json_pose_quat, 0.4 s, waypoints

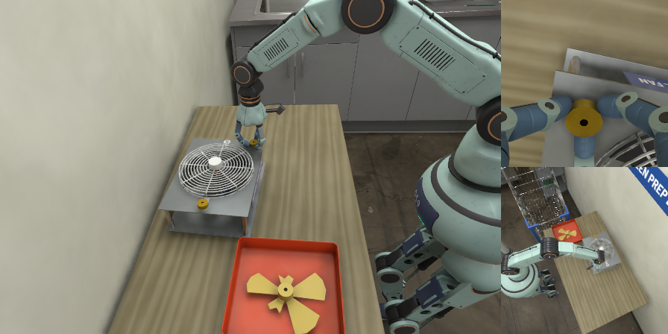R 564 -196 916, 0 0 -100, 37 93 1, 24, tips 0 -20 146, 17 11 146, -17 10 145. Base. Camera 449 660 1563, 11 -75 -65, -99 -9 -7
{"arm": {"position": [0.564, -0.196, 0.916], "rotation": [0.001, 0.189, 0.982, 0.003], "gripper": 0.024, "thumb": [0.000, -0.020, 0.146], "index": [0.017, 0.011, 0.146], "middle": [-0.017, 0.010, 0.145]}, "base": [0.000, 0.000, 0.000]}

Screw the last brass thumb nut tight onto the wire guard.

{"arm": {"position": [0.570, -0.197, 0.936], "rotation": [-0.001, 0.167, 0.986, 0.002], "gripper": 0.009, "thumb": [0.000, -0.015, 0.144], "index": [0.012, 0.007, 0.143], "middle": [-0.013, 0.008, 0.144]}}
